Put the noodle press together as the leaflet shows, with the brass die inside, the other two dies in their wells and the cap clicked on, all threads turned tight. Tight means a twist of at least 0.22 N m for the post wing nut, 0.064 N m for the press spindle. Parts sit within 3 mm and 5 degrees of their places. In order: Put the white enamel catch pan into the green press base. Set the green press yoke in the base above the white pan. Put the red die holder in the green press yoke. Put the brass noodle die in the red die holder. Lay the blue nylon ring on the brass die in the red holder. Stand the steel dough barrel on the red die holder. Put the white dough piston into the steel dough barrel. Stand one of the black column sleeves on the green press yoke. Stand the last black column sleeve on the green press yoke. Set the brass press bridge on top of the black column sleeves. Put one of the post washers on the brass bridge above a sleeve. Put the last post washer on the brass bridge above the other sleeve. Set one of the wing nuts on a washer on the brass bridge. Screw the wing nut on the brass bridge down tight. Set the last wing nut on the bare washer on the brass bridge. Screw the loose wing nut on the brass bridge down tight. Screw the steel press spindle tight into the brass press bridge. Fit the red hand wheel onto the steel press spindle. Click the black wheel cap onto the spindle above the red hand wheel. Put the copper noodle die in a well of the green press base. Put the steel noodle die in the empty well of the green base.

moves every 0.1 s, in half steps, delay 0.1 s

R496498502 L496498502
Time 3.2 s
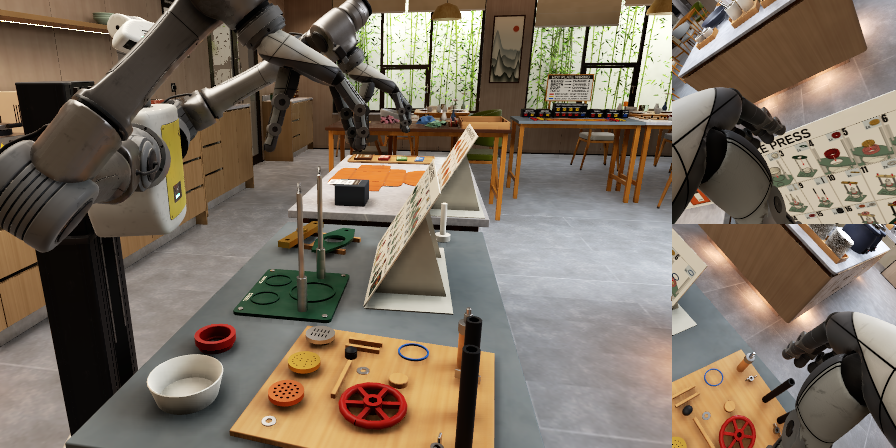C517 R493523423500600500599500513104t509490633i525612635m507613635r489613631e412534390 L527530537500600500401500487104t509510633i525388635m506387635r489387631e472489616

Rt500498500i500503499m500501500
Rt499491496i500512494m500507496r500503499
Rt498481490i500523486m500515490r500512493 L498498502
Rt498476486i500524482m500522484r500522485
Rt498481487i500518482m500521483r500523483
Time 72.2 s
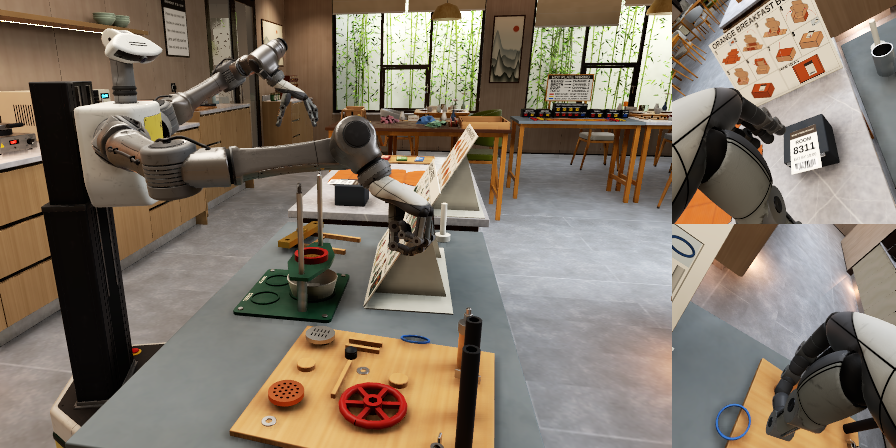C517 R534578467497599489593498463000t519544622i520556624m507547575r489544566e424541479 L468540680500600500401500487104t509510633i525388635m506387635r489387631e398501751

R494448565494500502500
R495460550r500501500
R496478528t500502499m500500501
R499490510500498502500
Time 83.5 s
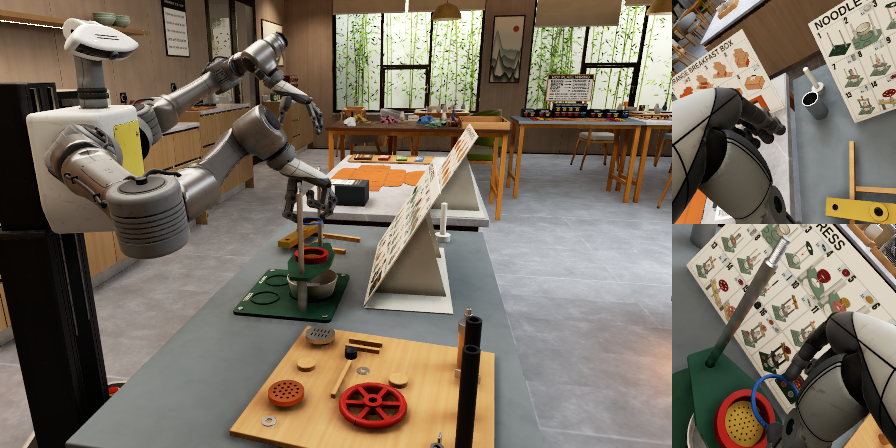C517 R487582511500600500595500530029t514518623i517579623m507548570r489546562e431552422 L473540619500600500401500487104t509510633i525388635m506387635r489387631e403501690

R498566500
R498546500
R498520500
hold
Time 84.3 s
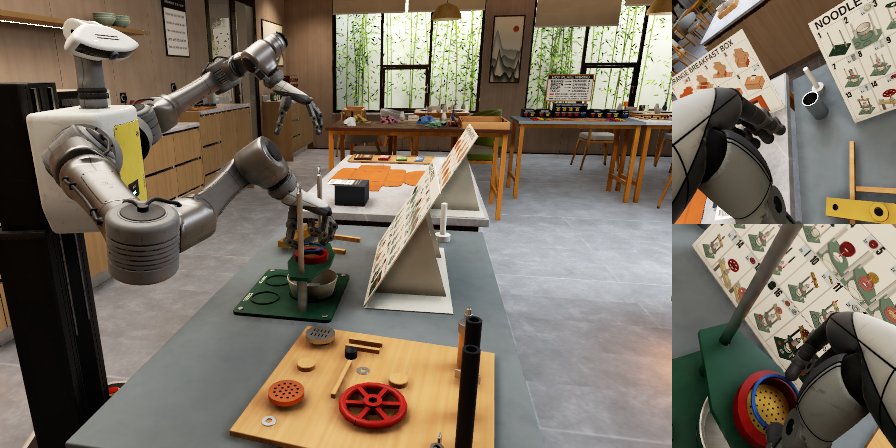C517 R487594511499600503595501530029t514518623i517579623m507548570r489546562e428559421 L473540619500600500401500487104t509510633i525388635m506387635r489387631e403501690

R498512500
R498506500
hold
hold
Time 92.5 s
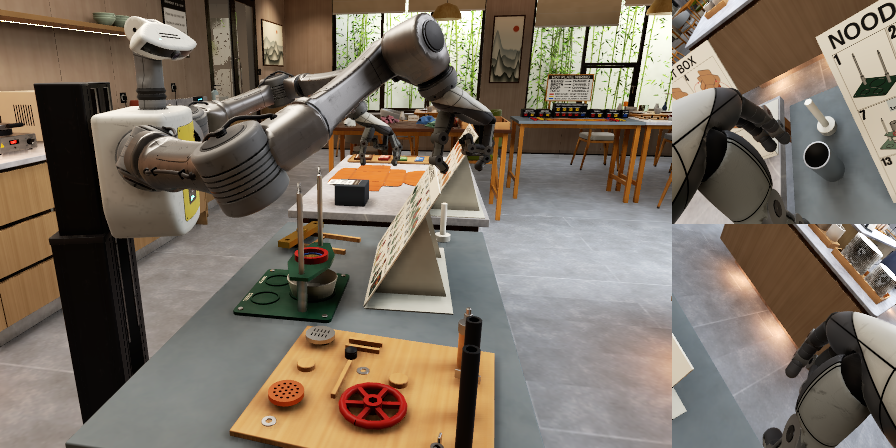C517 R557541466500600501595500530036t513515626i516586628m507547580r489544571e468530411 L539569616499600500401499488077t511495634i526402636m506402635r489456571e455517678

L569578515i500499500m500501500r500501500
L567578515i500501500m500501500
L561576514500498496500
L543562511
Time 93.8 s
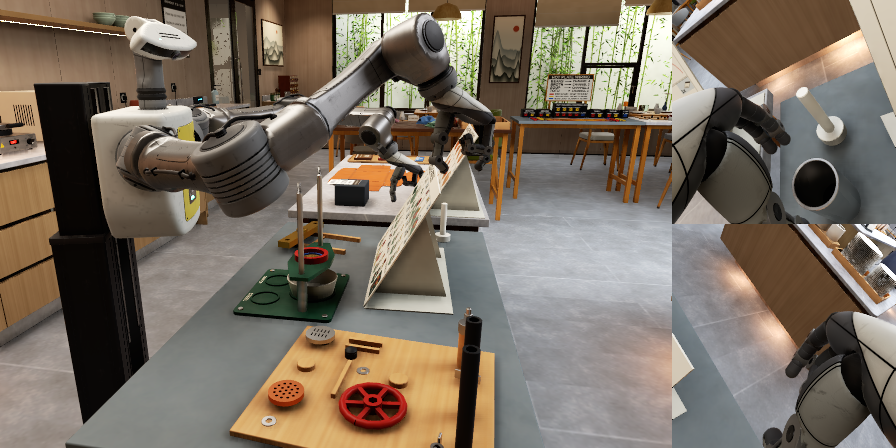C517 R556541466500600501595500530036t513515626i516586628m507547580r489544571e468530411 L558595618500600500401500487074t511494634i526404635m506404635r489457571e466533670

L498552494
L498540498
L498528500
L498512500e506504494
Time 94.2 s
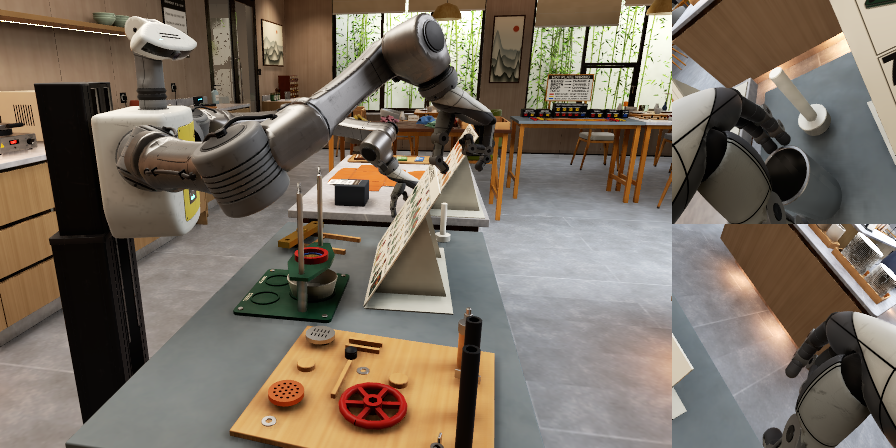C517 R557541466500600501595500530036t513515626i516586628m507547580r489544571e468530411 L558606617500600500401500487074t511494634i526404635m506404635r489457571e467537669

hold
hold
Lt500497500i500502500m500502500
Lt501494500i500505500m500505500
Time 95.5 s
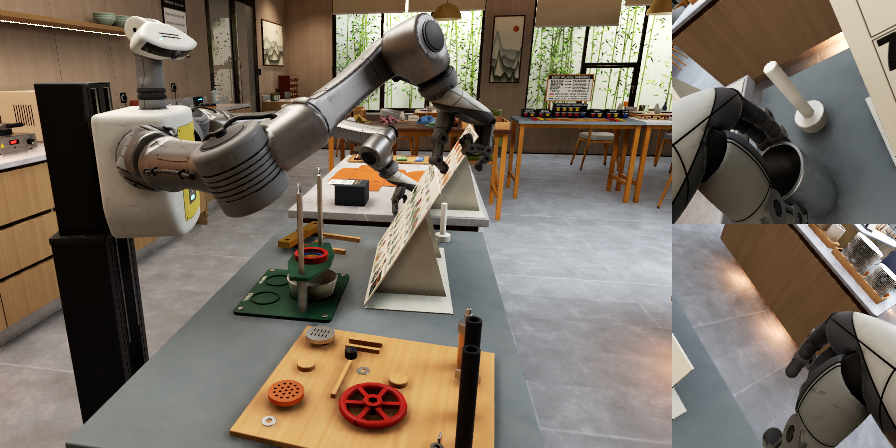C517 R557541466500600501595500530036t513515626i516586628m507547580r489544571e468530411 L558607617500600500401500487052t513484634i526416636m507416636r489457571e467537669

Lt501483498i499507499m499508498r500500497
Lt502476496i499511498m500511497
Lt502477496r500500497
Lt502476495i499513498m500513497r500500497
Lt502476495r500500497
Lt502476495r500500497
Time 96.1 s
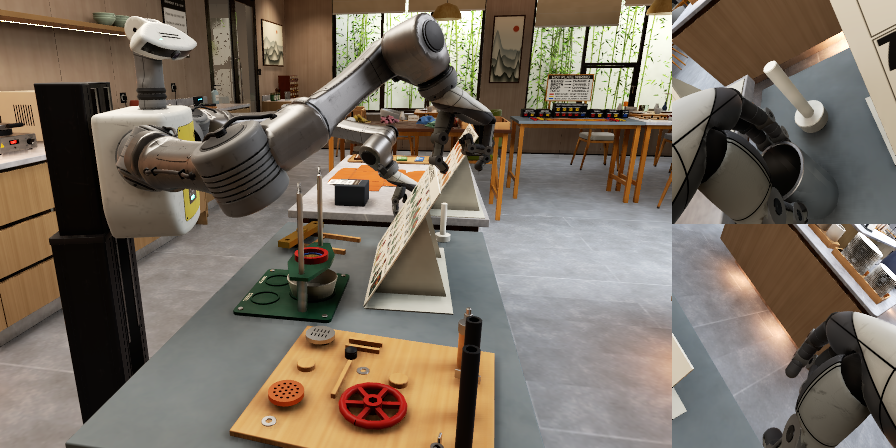C517 R557541466500600501595500530036t513515626i516586628m507547580r489544571e468530411 L558607617500600500401500487049t513482634i526418635m507417635r489457566e467537669

Lt502476495m500512497r500499497
Lt502476495r500499497
Lt502476495r500499497
L498498498t502476495i498512498r500499498
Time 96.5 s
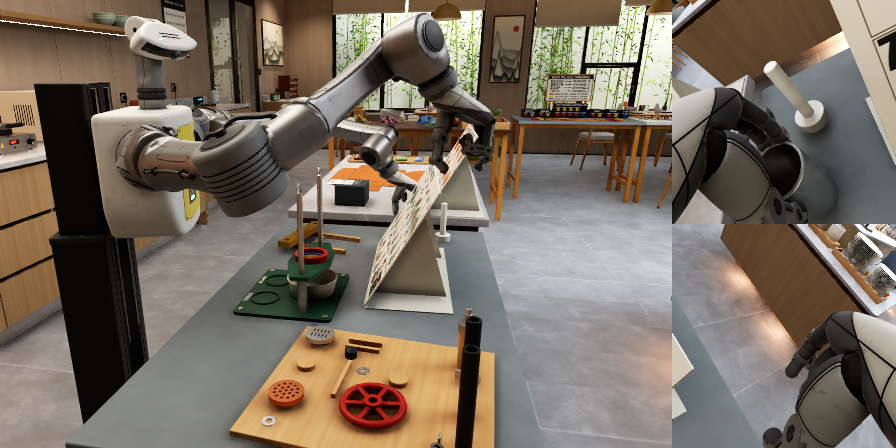C517 R557541466500600501595500530036t513515626i516586628m507547580r489544571e468530411 L558607617500600500401500487049t513482634i526418635m507417635r489456563e467537669

Lt502476495
Lt502476495r500498499
Lt502476495
Lt502476495
L496490500t502476495
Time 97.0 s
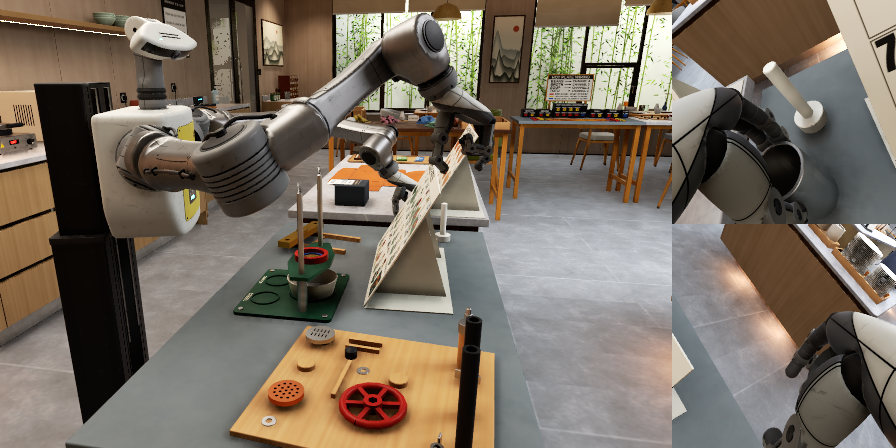C517 R557541466500600501595500530036t513515626i516586628m507547580r489544571e468530411 L558607617500600500401500487049t513482634i526418635m507417635r489454560e467537669

L492474501t502476495
L476454500t502476495
L450438497t502476495
L431426491t502476495
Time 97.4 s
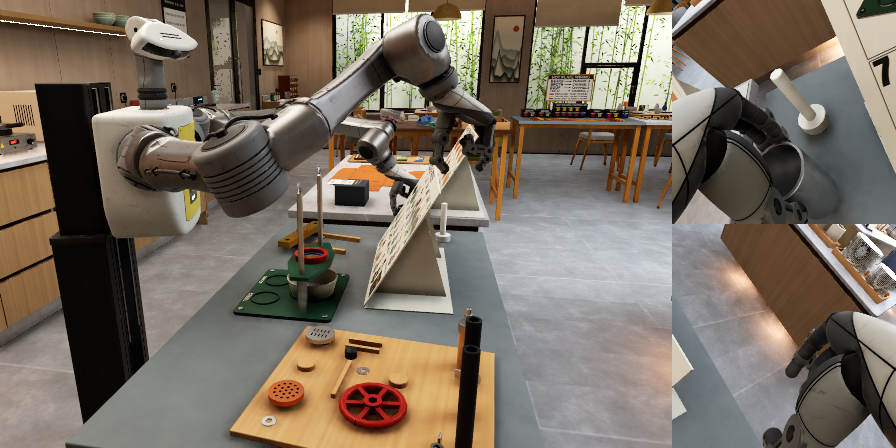C517 R557541466500600501595500530036t513515626i516586628m507547580r489544571e468530411 L551597616500600500401500487049t513482634i526418635m507417635r489453560e464532672

L424422479t502476495
L425424463t502476495
L430426449t502476495
L439430434t502476495
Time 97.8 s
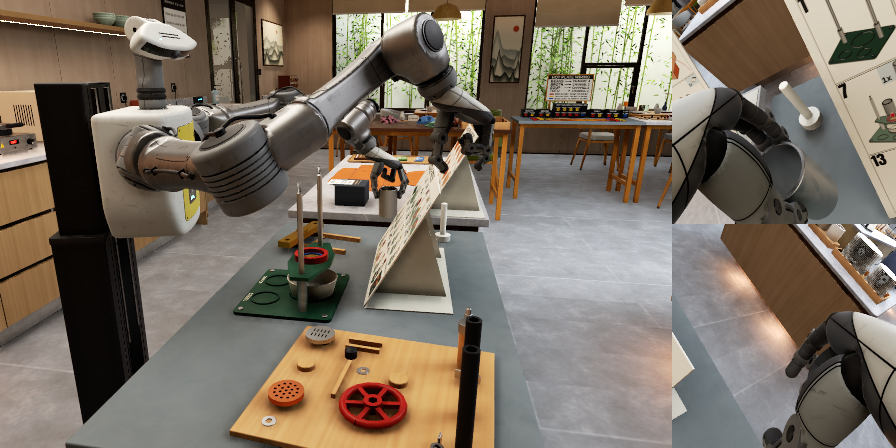C517 R557541466500600501595500530036t513515626i516586628m507547580r489544571e468530411 L536582607501600500401501487049t513482634i526418635m507417635r489453560e459522676

L450436421t502476495
L464444408t502476495
L473450400t502476495
L481456395500504500500t502476495
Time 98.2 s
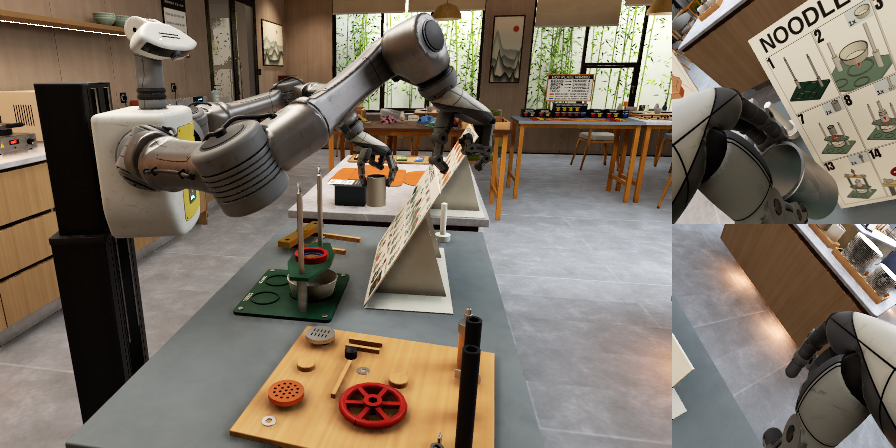C517 R557541466500600501595500530036t513515626i516586628m507547580r489544571e468530411 L529572590500600500401500487049t513482634i526418635m507417635r489453560e466516667

L485462395500508500500t502476495
L487468395500510500500t502476495
L489472395500510500500t502476495
L489476393500510500500t502476495
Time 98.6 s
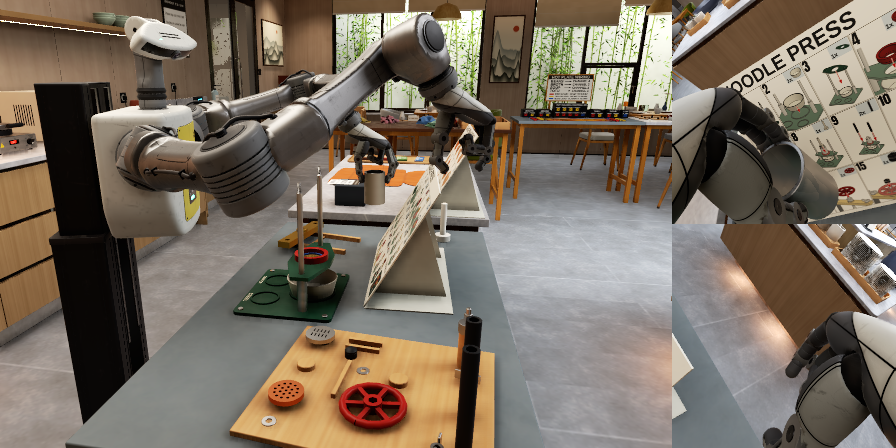C517 R557541466500600501595500530036t513515626i516586628m507547580r489544571e468530411 L527566567500600500400500493049t513482634i526418635m507417635r489453560e477511650

L487478393500512500500t502476495
L483482393498512500500t502476495
L477486393498512498500t502476495
L467494398498512498500t502476495
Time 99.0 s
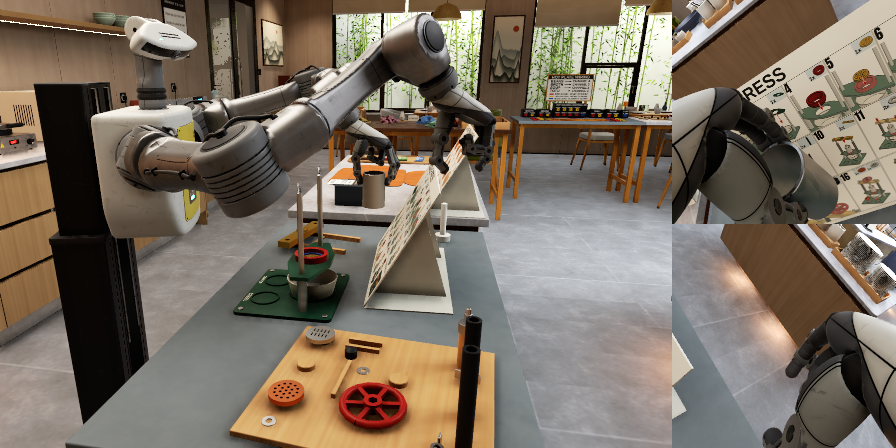C517 R557541466500600501595500530036t513515626i516586628m507547580r489544571e468530411 L523562543500600500400500502049t513482634i526418635m507417635r489453560e485509630

L457498401500512500500t502476495
L445504408500512500500t502476495
L430512419498512498500t502476495
L417520432498512498500t502476495
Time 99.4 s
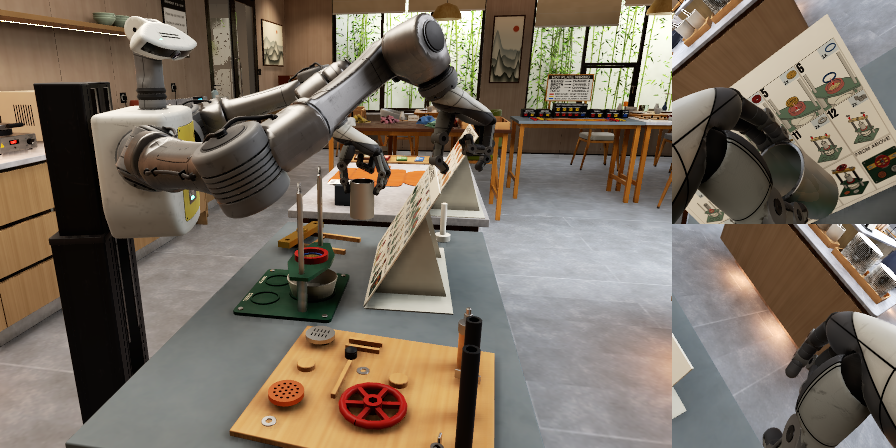C517 R557541466500600501595500530036t513515626i516586628m507547580r489544571e468530411 L512564523500600500401500510049t513482634i526418635m507417635r489453560e488508613

L410526444498512500500t502476495
L409530454498510500500t502476495
L409532466500508500500t502476495
L424532479500506502500t502476495
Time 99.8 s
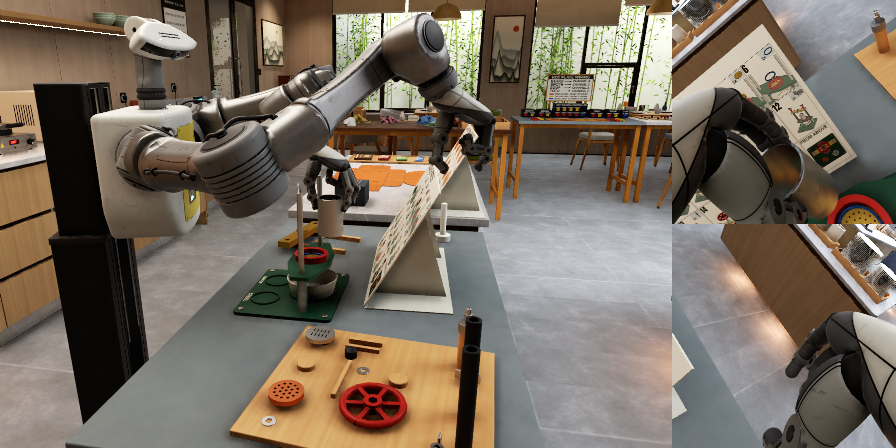C517 R557541466500600501595500530036t513515626i516586628m507547580r489544571e468530411 L491572512501600500402501518049t513482634i526418635m507417635r489453560e489508601

L453530491t502476495
L480522499t502476495
L492508501500502500500t502476495
Lt502476495
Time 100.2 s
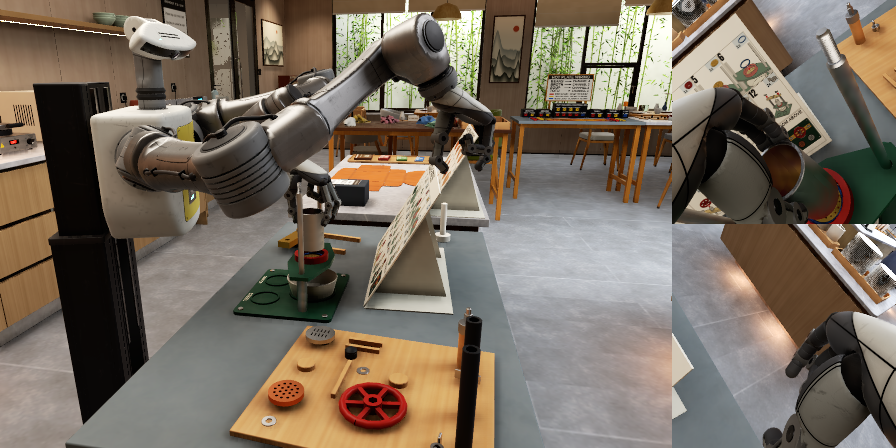C517 R557541466500600501595500530036t513515626i516586628m507547580r489544571e468530411 L487577511500600500402500520049t513482634i526418635m507417635r489453560e489511597

L498496502500500500500t502476495
Lt502476495
Lt502476495
Lt502476495
Lt501476495
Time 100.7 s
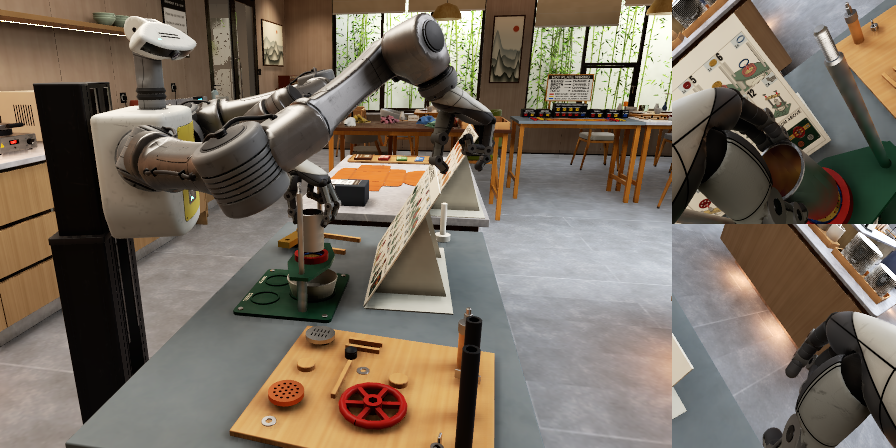C517 R557541466500600501595500530036t513515626i516586628m507547580r489544571e468530411 L487577511500600500402500520049t513482634i526418635m507417635r489453560e489511597

L496496504t501476495
Lt501476495
L498496502t501476495
Lt501476495
Lt501476495
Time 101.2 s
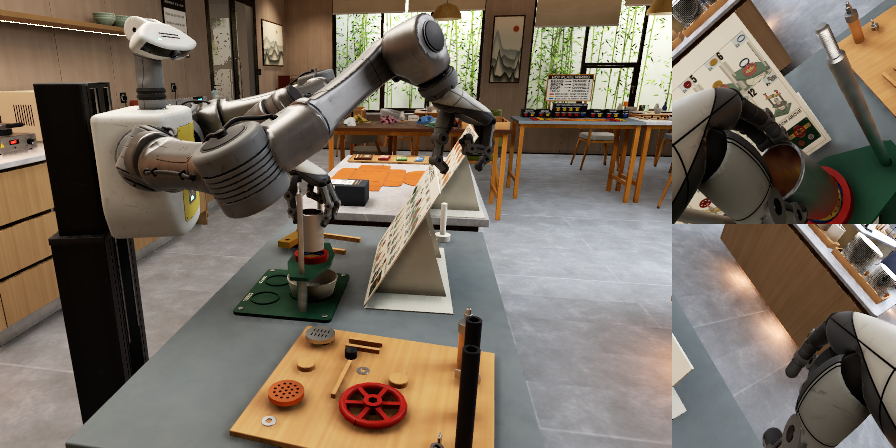C517 R557541466500600501595500530036t513515626i516586628m507547580r489544571e468530411 L487577511500600500402500519049t513482634i526418635m507417635r489453560e489511597

L496502502t501476495
L496508504498500502500t501476495
L496512504t501476495
L498512502t501476495
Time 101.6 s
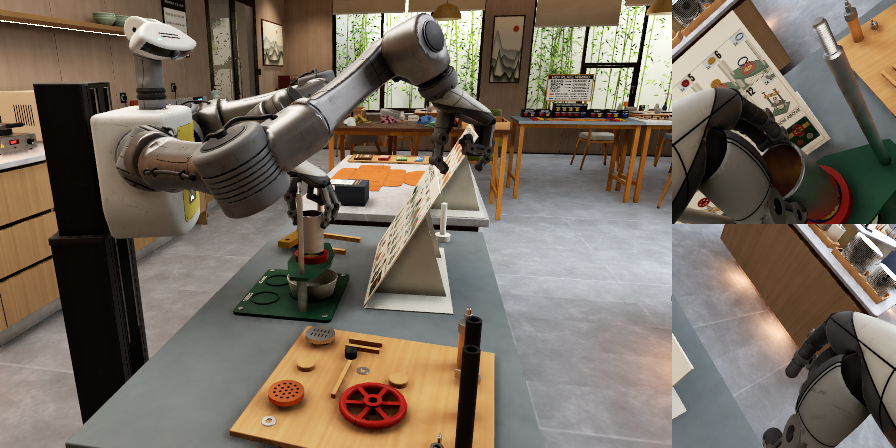C517 R557541466500600501595500530036t513515626i516586628m507547580r489544571e468530411 L487579511499600499402499519049t513482634i526418635m507417635r489453560e490512598

L498506502t501476495
L498500502t501476495
Lt501476495
Lt501476495
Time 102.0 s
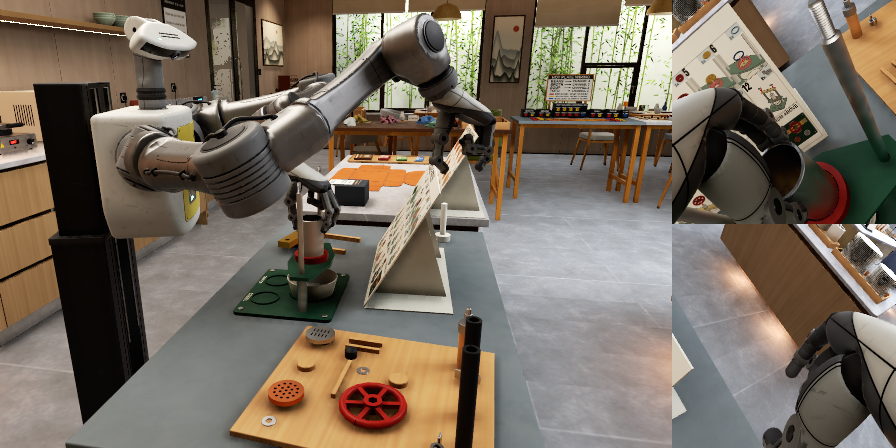C517 R557541466500600501595500530036t513515626i516586628m507547580r489544571e468530411 L487581511499600499402499520049t513482634i526418635m507417635r489453560e490513598

Lt501476495
L498502502t501476495
L498508502502500498500t501476495
Lt501476495
L498498502t501476495
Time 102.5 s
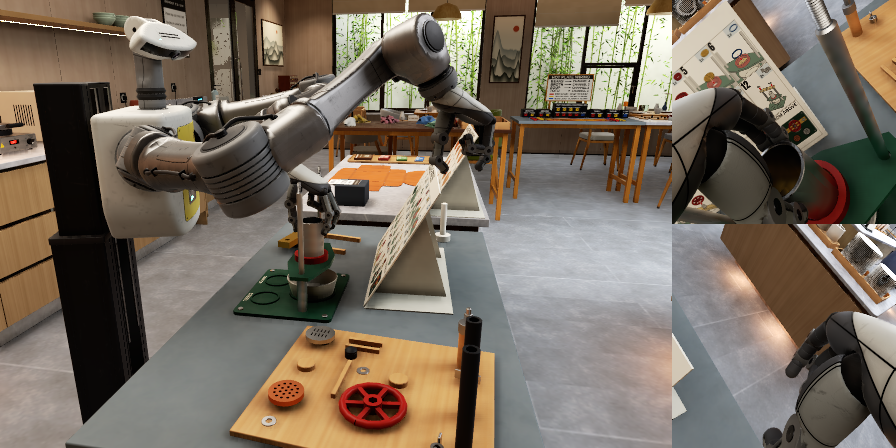C517 R557541466500600501595500530036t513515626i516586628m507547580r489544571e468530411 L487582511500600500402500520049t513482634i526418635m507417635r489453560e490514597

Lt501476495
Lt501476495
L498498502t501482497i499509499m500509498
Lt500494500i500503500m500503500
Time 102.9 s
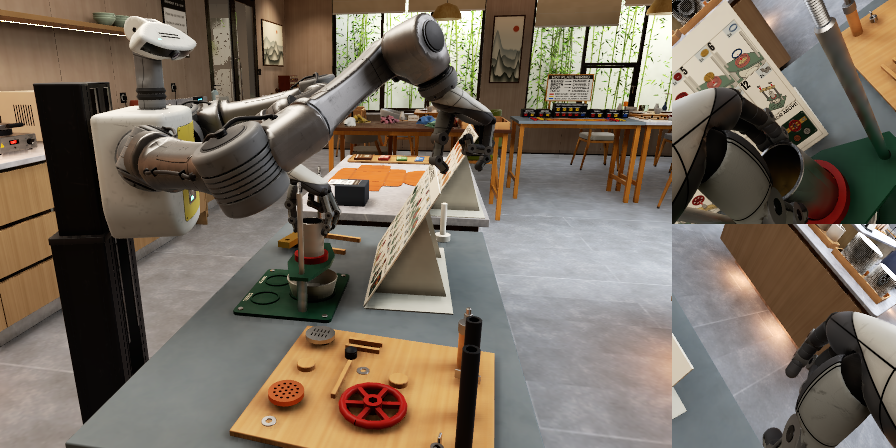C517 R557541466500600501595500530036t513515626i516586628m507547580r489544571e468530411 L487582512500600500402500520049t513482634i526418635m507417635r489453560e490514597

Lt500501500i500499500m500499500
hold
Li500499500m500499500
Lt500500499i500499500m500499500
Lt500502500i500497500m500497500
Lt499506500i500494500m500494500r500501503
Lt499507500i499493500m500494500r500501506
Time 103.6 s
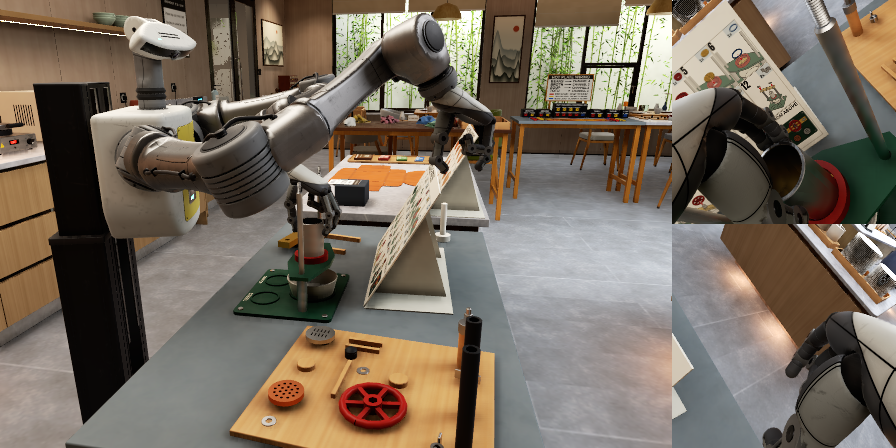C517 R557541466500600501595500530036t513515626i516586628m507547580r489544571e468530411 L487582512500600500402500520056t513486634i526414636m507413636r489454560e490514597

Lt499504500r500501506
Lr500501506
Lr500502505
L496494502
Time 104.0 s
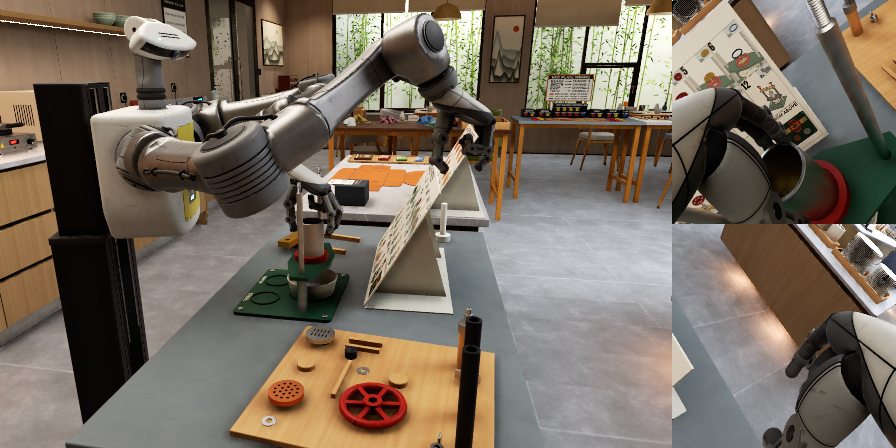C517 R557541466500600501595500530036t513515626i516586628m507547580r489544571e468530411 L487582512500600500402500520067t512491634i525408636m507408636r489455568e490514597

L496474502r500501502
L498450502
L502422504
L507402508500498500500t500498500i500501500m500502500
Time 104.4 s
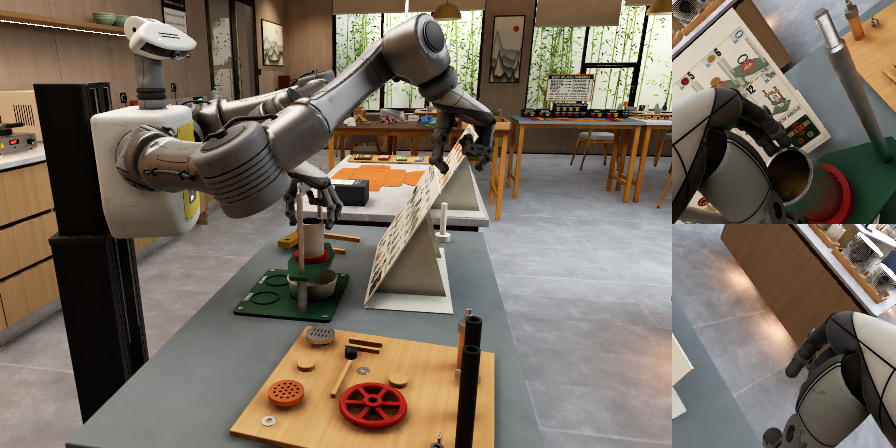C517 R557541466500600501595500530036t513515626i516586628m507547580r489544571e468530411 L487575512500600500402500519067t512491634i525408636m507408636r489457571e488508599

L517394515t501495500i500505500m500506500
L528398522t501492500i500508500m500509500e486462535
L542408533500498500500t502490500i500510500m500510500e489474545
L557422544t501491500i500505500m500506500
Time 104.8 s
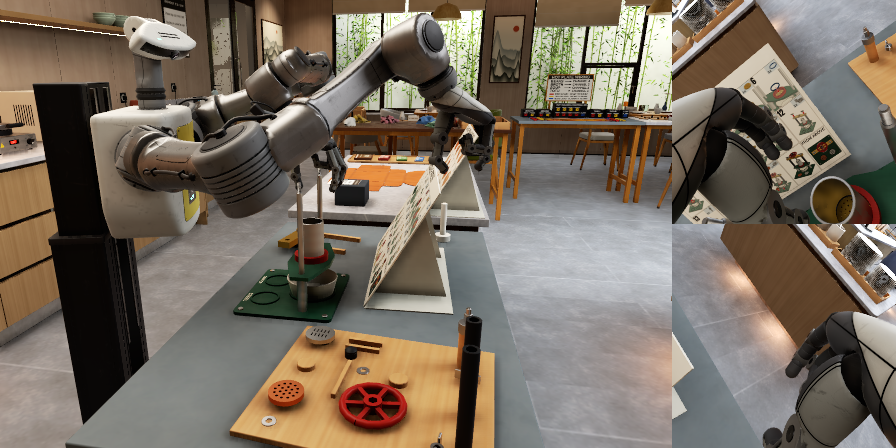C517 R556541466500600501595500530036t513515626i516586628m507547580r489544571e468530411 L492553515500600500402500518054t513485634i525414636m507416636r489457571e485498607

L568440555500498500500t500497500i500505500m500504500
L575456563500498500500t500497500
L577470569500498500500t500498500m500503499
L577480571500496498500t501488498i500506499m500506498r500499498
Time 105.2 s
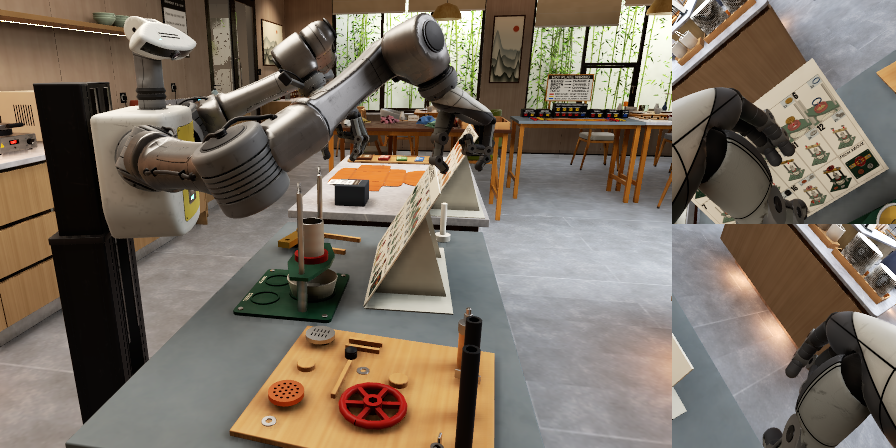C517 R557541466500600501595500530036t513515626i516586628m507547580r489544571e468530411 L508541527499600500401499517042t514478634i525421636m507421636r489457571e483497621

L577486575t500499500i500501500m500499500r500500501
L576492577r500500501
L574496579500498500500m500497501
L574498579500496500500
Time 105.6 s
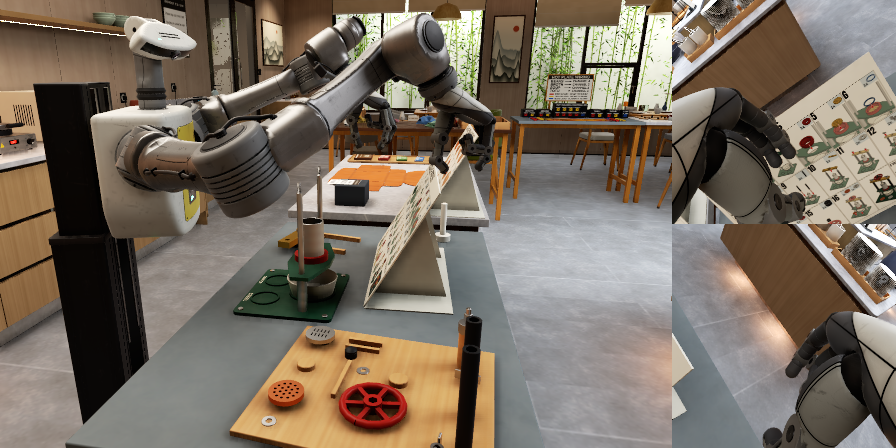C517 R557541466500600501595500530036t513515626i516586628m507547580r489544571e468530411 L525539543499600500401499515038t514476634i525422635m507421635r489457572e481501633

L574502579500496498500
L572504579
L570506581500496498500
L568508582
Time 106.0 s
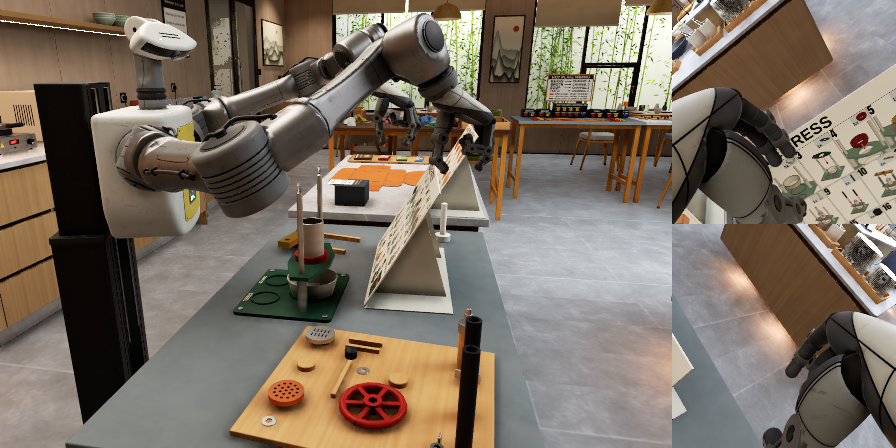C517 R557541466500600501595500530036t513515626i516586628m507547580r489544571e468530411 L542540560499600500401499513039t514477634i525422636m507421635r489457572e479506642

L568514584
L568516584500498498500
L566518584500496498500
L564522582500496498500
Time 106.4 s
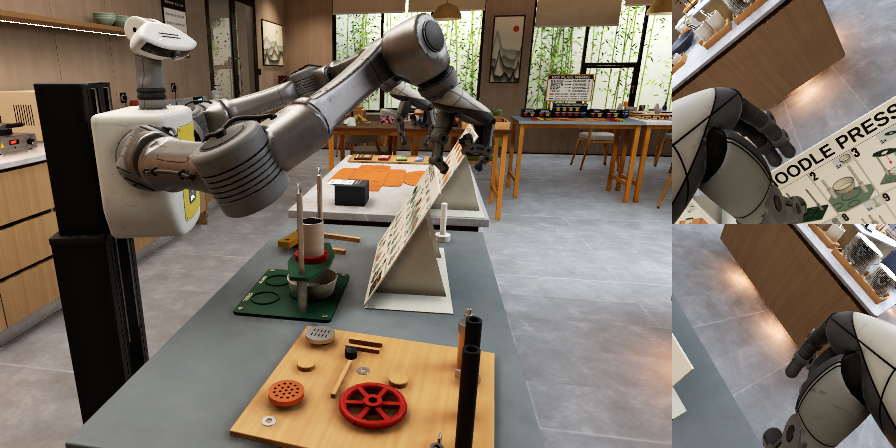C517 R557541466500600501595500530036t513515626i516586628m507547580r489544571e468530411 L557543578499600500401499511039t514477634i525422636m507421635r489457572e478511648

L562528582
L560534582500498498500
L558542580500496498500
L553552576
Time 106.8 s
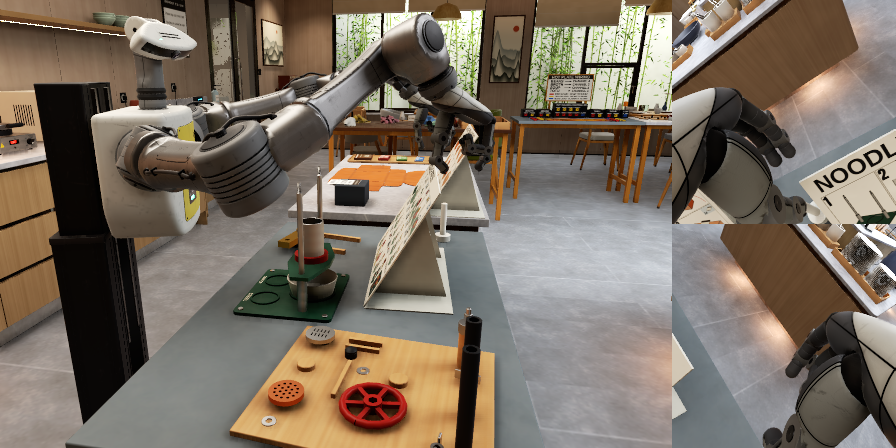C517 R557541466500600501595500530036t513515626i516586628m507547580r489544571e468530411 L571550595499600500400499510039t514477634i525422636m507421635r489457572e479518650

L545566569
L536578560
L527590544500498498500
L518596529
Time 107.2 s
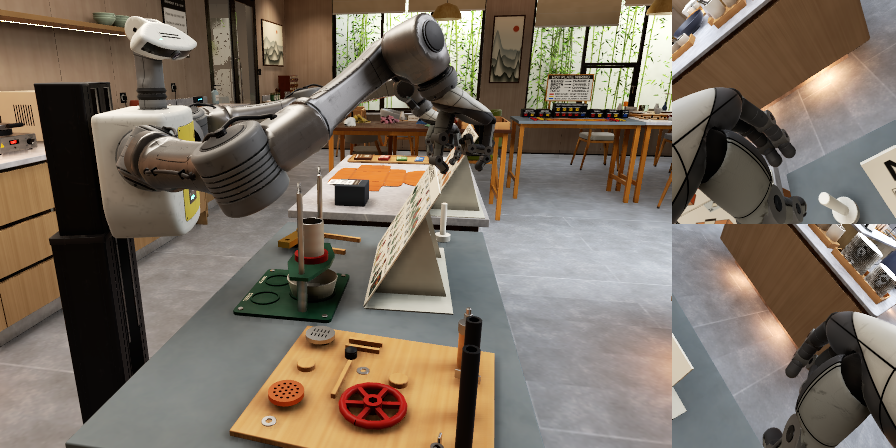C517 R557541466500600501595500530036t513515626i516586628m507547580r489544571e468530411 L581565609499600500400499508039t514477634i525422636m507421635r489457572e480528651

L507588516
L500570506
L498540502
hold
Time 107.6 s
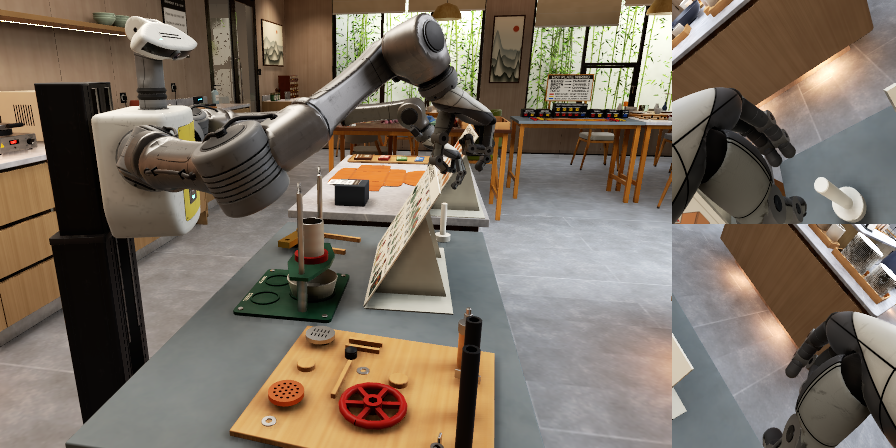C517 R557541466500600501595500530036t513515626i516586628m507547580r489544571e468530411 L583583613499600500400499508039t514477634i525422636m507421635r489457572e480535652

hold
hold
hold
hold
L495520490
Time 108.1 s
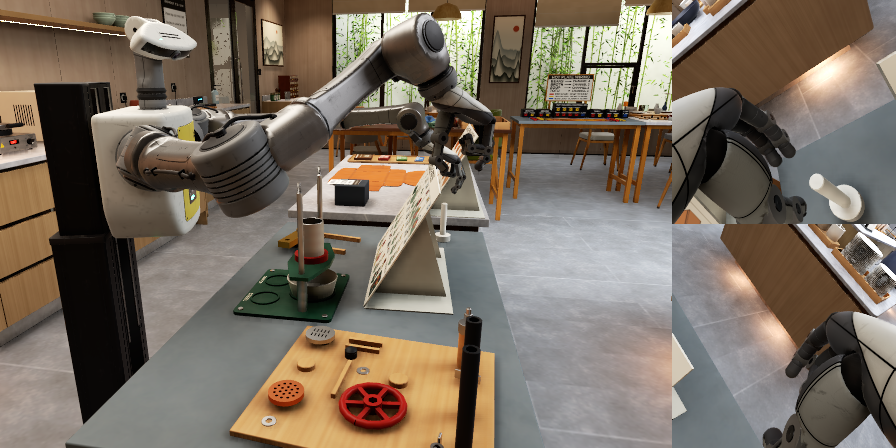C517 R557541466500600501595500530036t513515626i516586628m507547580r489544571e468530411 L583583612500600500400500508039t514477634i525422636m507421635r489457572e480536652

L495542480500498498500
L497552484
L497548492
L496536498
